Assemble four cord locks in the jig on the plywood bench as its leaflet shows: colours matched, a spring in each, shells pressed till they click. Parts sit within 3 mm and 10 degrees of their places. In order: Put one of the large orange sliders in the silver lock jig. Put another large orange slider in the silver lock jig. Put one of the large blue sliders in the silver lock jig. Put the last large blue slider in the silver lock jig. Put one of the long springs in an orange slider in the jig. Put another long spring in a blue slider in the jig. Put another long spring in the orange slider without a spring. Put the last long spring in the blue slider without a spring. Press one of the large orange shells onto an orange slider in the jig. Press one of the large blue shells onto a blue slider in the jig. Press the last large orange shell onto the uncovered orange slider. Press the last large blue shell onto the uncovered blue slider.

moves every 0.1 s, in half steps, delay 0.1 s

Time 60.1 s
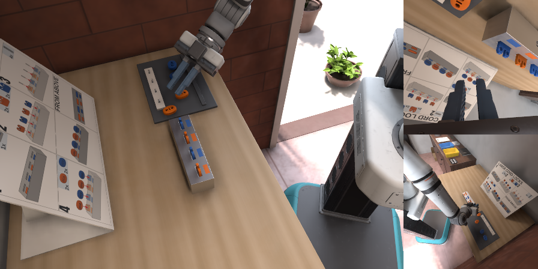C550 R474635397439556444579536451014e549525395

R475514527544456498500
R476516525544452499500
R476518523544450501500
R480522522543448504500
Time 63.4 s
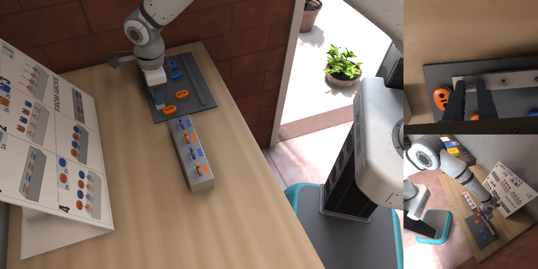C550 R461660415500600500471500596014e526543384

hold
hold
hold
hold
R500494500
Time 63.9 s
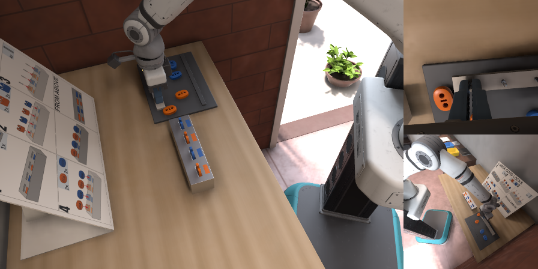C550 R461660415500600500471500596004e526543384

R500486500
R500474500
R500468498
R500476500
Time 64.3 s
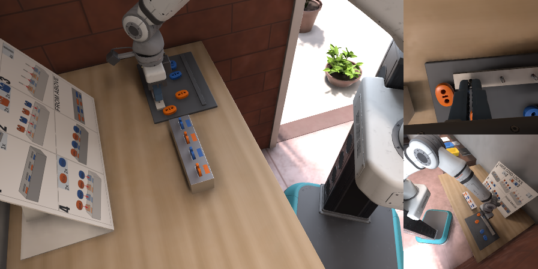C550 R461657415500600500471500596004e527541383

R500490500
hold
hold
hold
R502478478500500502500
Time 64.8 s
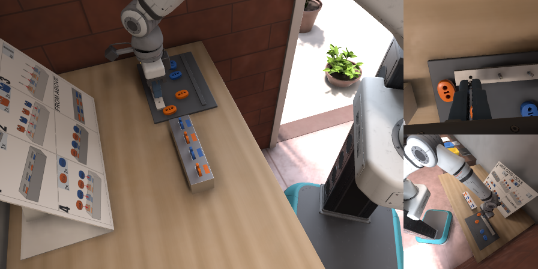C550 R461655415500600500471500596004e528540383

R501452456500502504500
R505430435503502506500
R511428429502502504500
R518438418500502504500
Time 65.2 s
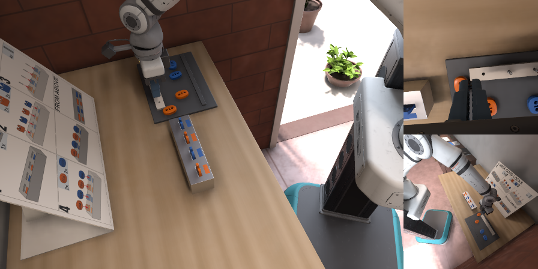C550 R462647408497600501472498596004e531532378

R525452407500502502500
R534472400
R540484399
R546492399
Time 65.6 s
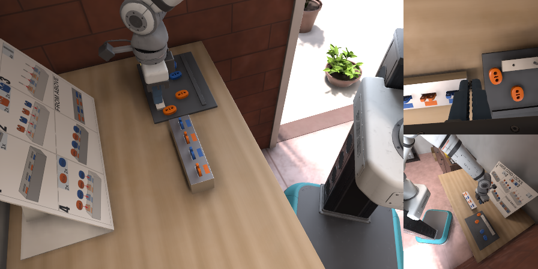C550 R467637390495600502473497596004e538520367

R548494401498498498500
R550498400498498496500
R551504404498498496500
R547516413498498496500
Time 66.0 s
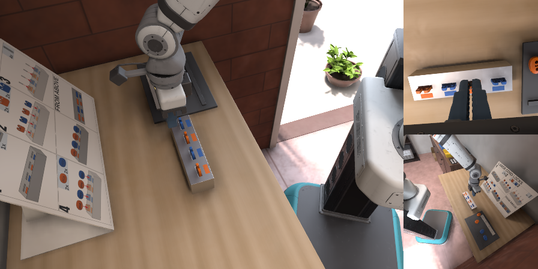C550 R476636370496600502472497596004e544513357

R543530425497498494500
R532540442
R526540457498500496500
R516526476
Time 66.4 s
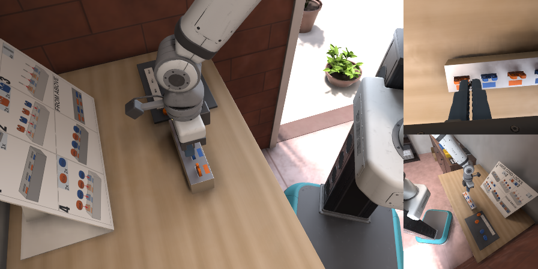C550 R485641354499600501471499596004e546512350

hold
hold
hold
R507506505
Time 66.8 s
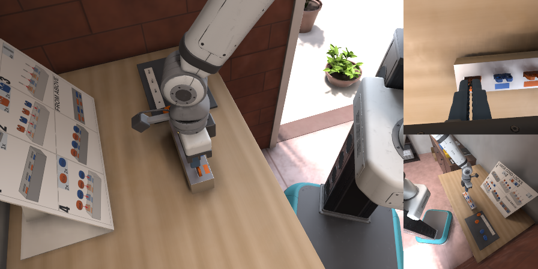C550 R487644351500600500471500596004e544513349

R513510509
R513510507
R504506504
R500506500
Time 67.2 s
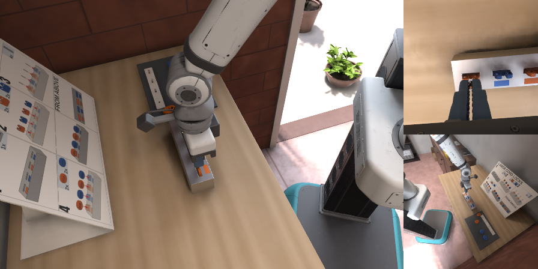C550 R489646353500600500471500596004e544513349

R500508500
R500508500
R500508500
R500508500
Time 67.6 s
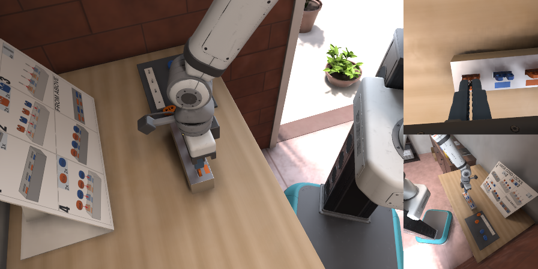C550 R489648353500600500471500596004e543514349

R500508500
R500508500
R500508500
hold
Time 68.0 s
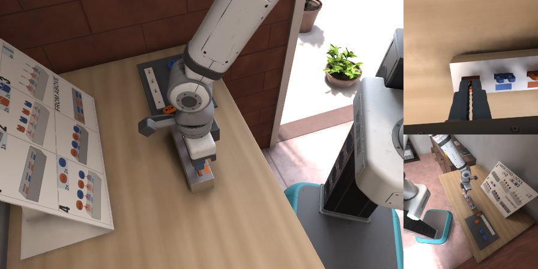C550 R488649353500600500471500596004e542514350

R500502500
hold
hold
R500500500500500500510
hold
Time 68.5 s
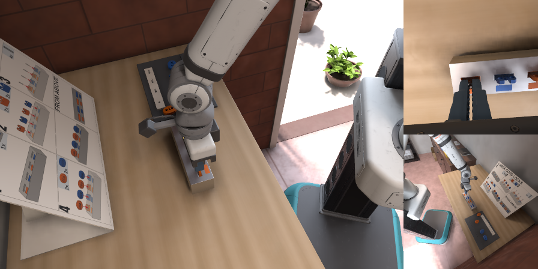C550 R488650353500600500471500596004e542515350

hold
hold
R500494500
R500486500
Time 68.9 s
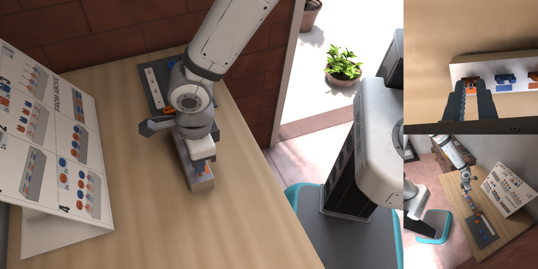C550 R488650353500600500471500596014e542515350

R500474500
R500464500
R489454515
R470446543500500502500
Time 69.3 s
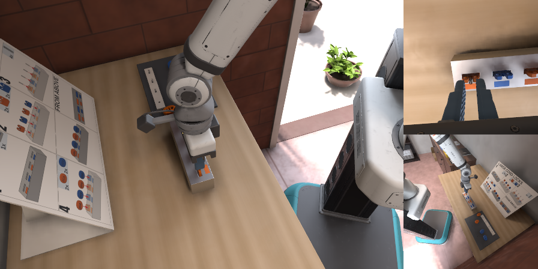C550 R488645353500600500471500596014e545512349

R453454573
R443472590500500502500
R440490599502500502500
R440498603502502502500
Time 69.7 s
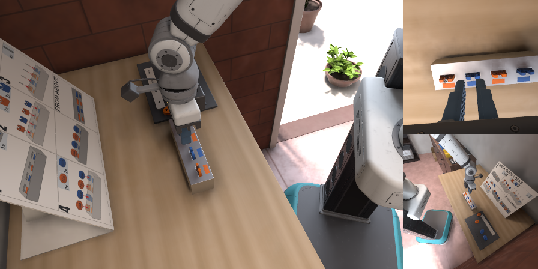C550 R480636365499600500471500596014e546512355

R445502606502502502500
R447506608
R453514607
R459524607
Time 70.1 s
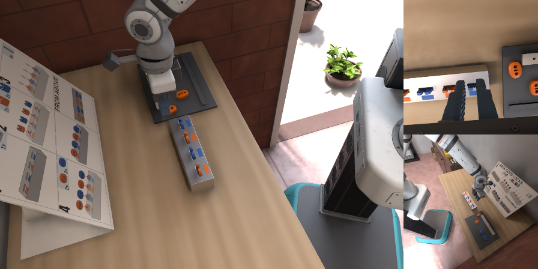C550 R469637386498600501472499596014e539519365

R467536606
R470546604500500500500
R478554599500500498500
R481556590
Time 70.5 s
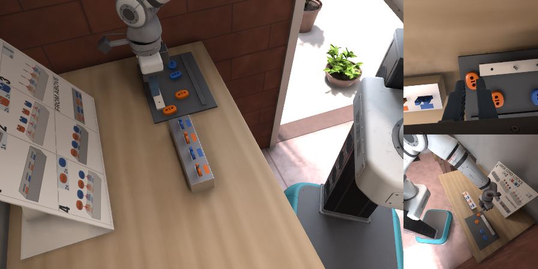C550 R462643407498600500472499596014e532531377

R486556576502498498500
R490550559
R494538541500498500500
R498518518
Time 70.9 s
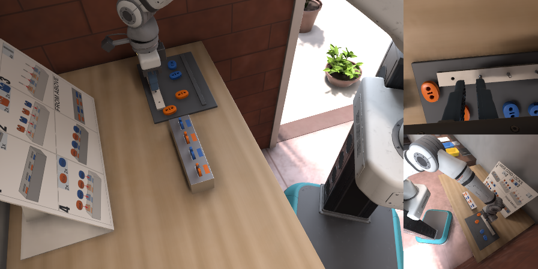C550 R458654423500600500471500596014e527544387

R500504504500500500500
hold
hold
R500506500
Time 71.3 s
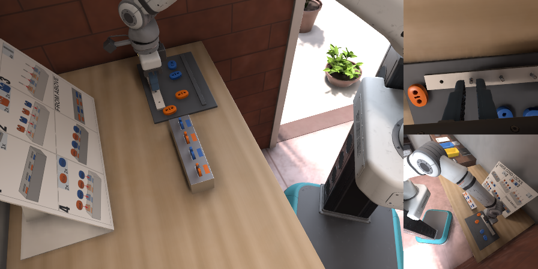C550 R458657426500600500471500596014e526547389

R500514500
R500518500
R500514500
R500508500
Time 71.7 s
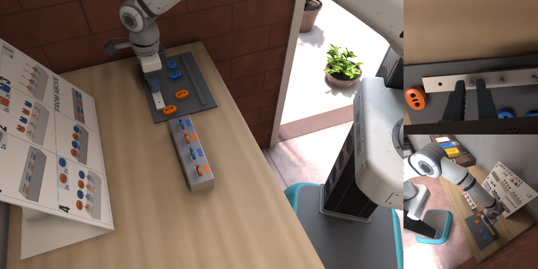C550 R458659426500600500471500596014e526548389

R500506500
hold
hold
R500498500500500500486
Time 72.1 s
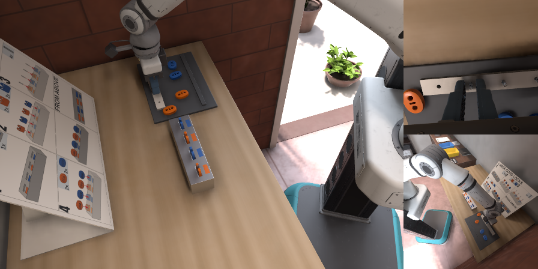C550 R458660426500600500471500596014e525549389

hold
hold
R500500500
hold
hold
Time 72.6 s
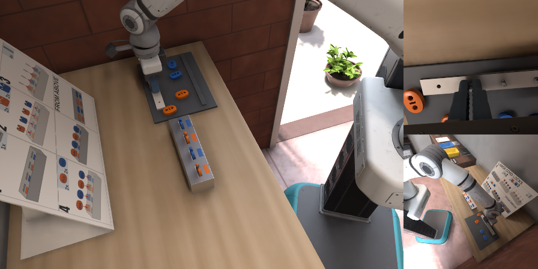C550 R458660426500600500471500596004e525549389

hold
R500494500
R500488500
R500474500
R500468500
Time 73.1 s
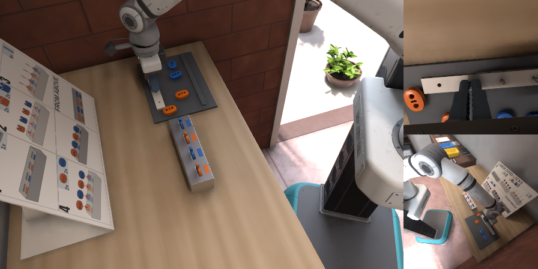C550 R458659426500600500471500596004e525548389

R500476500
R500490500
hold
hold
R508480479
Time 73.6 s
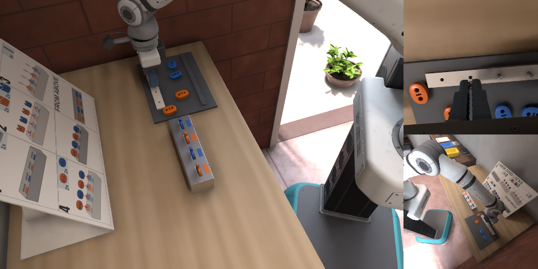C550 R458655426500600500471500596004e527546388

R516462456502502502500
R523446431
R528448419500502502500
R529450413500502500500
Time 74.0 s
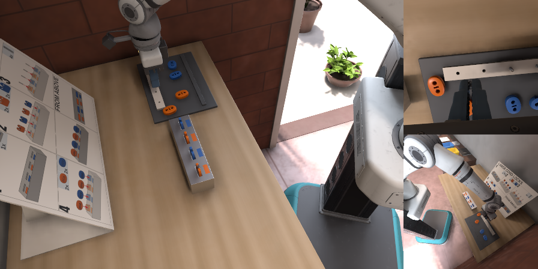C550 R461649419499600501472499596004e530537383

R531454410
R533460408
R537470406
R538478404
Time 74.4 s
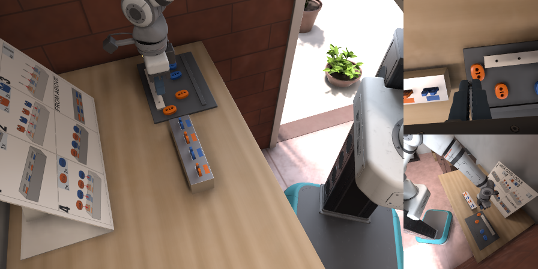C550 R467639401499600502473498596004e536524373

R540486401498500498500
R540494403
R543504405498498498500
R538520416
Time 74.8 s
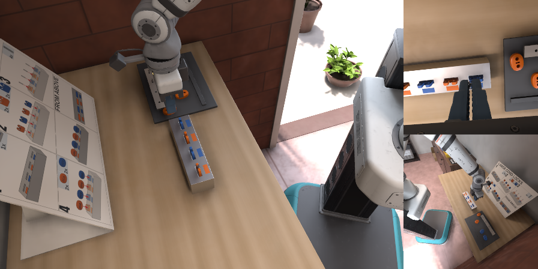C550 R475636381499600501473499596004e542516363

R533536430498498498500
R527544447498498498500
R520540462
R512526477
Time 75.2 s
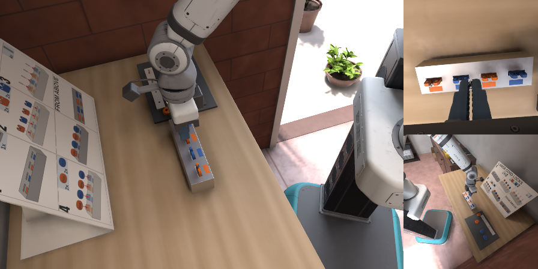C550 R482642366500600500471500596004e543514356

hold
hold
hold
hold
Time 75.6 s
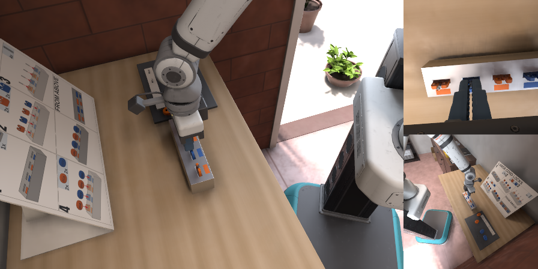C550 R483646363500600500471500596004e542515355

R506502503
R511506505
R508508503
R502508500
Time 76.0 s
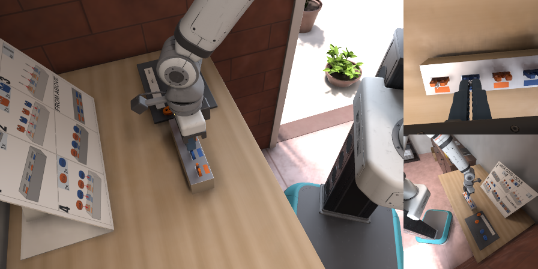C550 R485646364500600500471500596004e542515355

R500508500
R500508500
R500508500
R500508500
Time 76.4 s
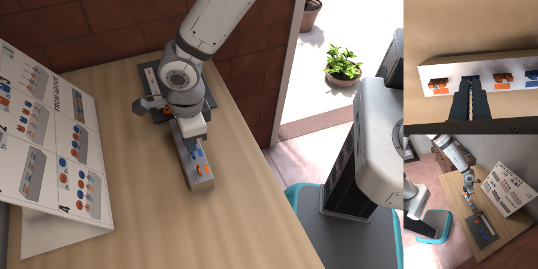C550 R485648364500600500471500596004e541516356

R500508500
R500508500
R500506500
hold
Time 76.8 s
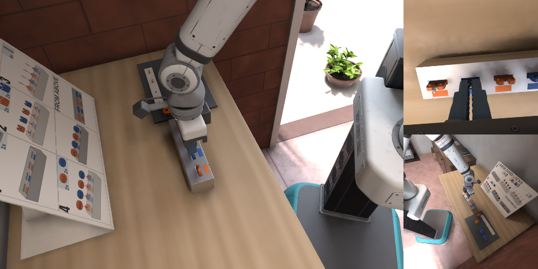C550 R485650364500600500471500596004e540517356

hold
R500500500500500500510
hold
hold
hold
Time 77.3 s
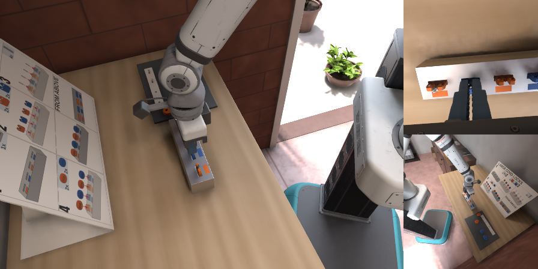C550 R485650364500600500471500596007e540517356

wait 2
R500496500
R500486500
R500474500
R500462500
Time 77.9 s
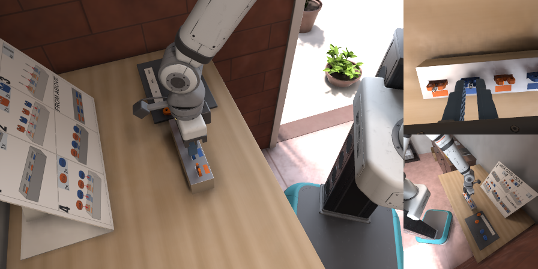C550 R485649364500600500471500596014e541516356

R494454517
R478448544
R465456574
R455474593
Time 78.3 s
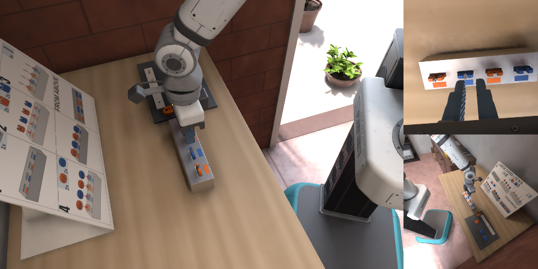C550 R483640368500600500471500596014e545513357

R454492601
R452504605
R454510605
R456518605502502500500
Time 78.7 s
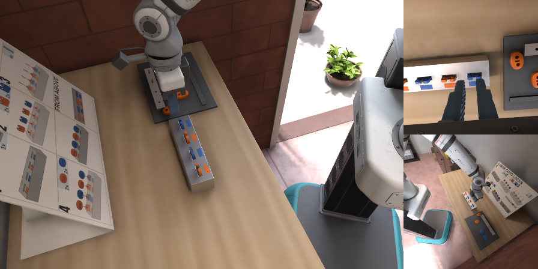C550 R474637387500600500471500596014e541518366

R456524605
R458528605
R460532603
R462536602
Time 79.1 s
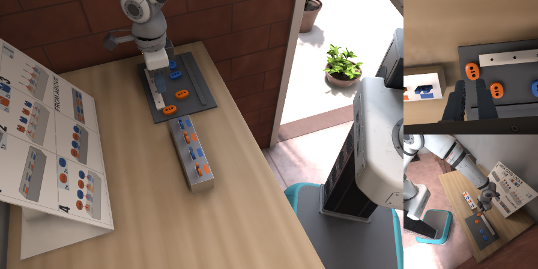C550 R465641409501600500472500596014e534529378

R464540596500498500500
R467546588
R473548573
R480548556502500502500
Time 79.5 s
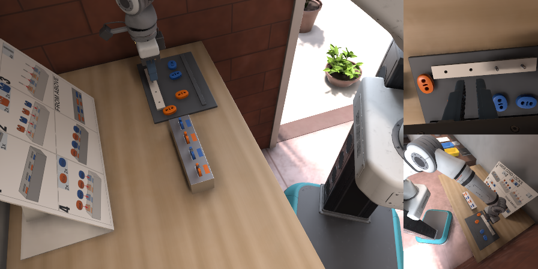C550 R458649428501600499471501596014e528545389

R488536535
R494520517
hold
hold
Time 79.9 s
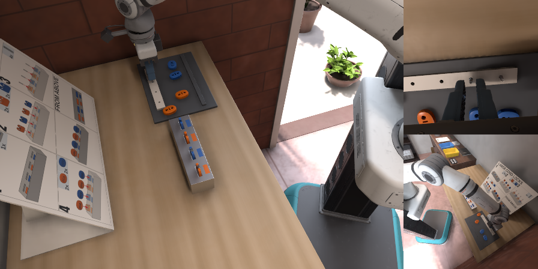C550 R455657437501600500471500596014e525555394

hold
hold
R502506498
R502514498
R502518500
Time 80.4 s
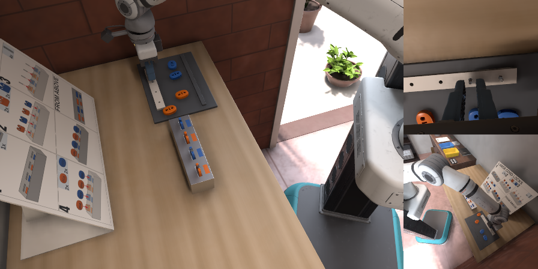C550 R455657437500600500471500596014e525555394

R500516500
R500510500
hold
hold
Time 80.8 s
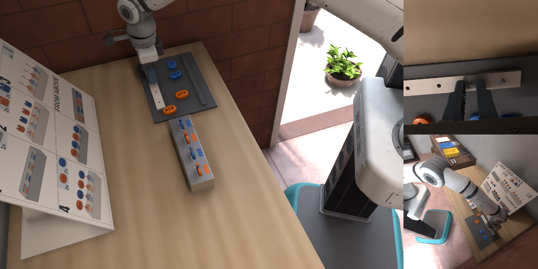C550 R455660437500600500471500596014e524556394

R500500500500500500486
hold
hold
hold
hold
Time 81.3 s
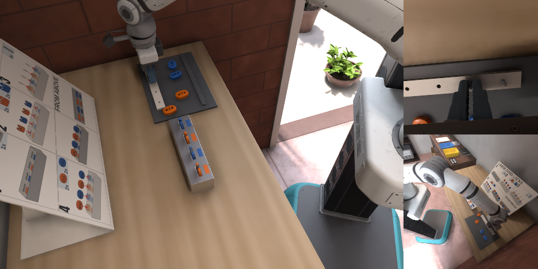C550 R455660437500600500471500596005e524556394

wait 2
R500494500
R500486500
R500474500
R500468500
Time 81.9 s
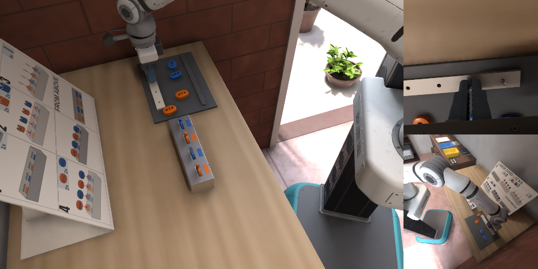C550 R455659437500600500471500596004e525556394

R500476500
hold
hold
R509478475
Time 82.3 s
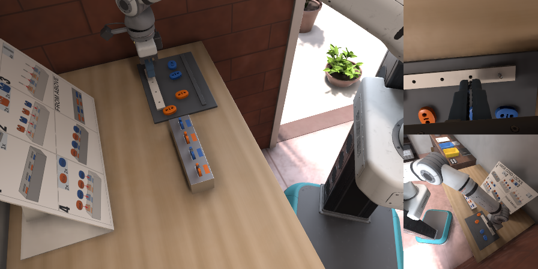C550 R455655437500600500471500596004e525553394

R519458448
R528444419
R535452406
R538458398498500498500
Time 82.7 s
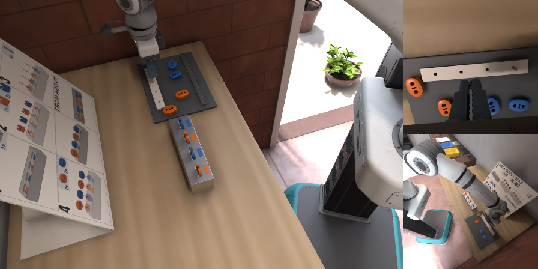C550 R458648428500600501471499596004e528543388

R540462395
R541466393
R543470393
R545478393
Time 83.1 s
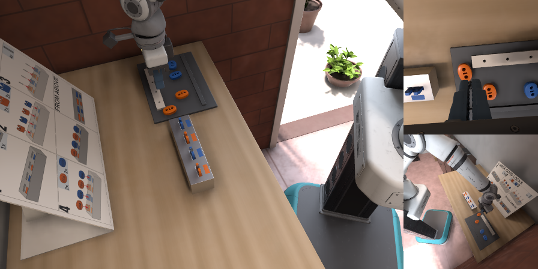C550 R466641407500600500471500596004e535527376

R543486393
R542504401
R539522412
R531538432
